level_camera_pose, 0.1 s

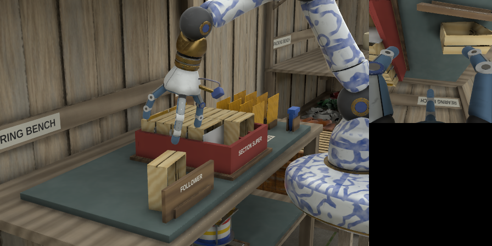R -31 332 1166, -22 97 14, -80 -10 -59, 132, tips 0 -74 147, 64 37 147, -64 37 147. Base. Camera 1373, 0 27 96, 100 1 0
R492583542478597514420490441132t500500500i500500500m500500500 B500500500

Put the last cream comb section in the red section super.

R485584531476596513421488440132
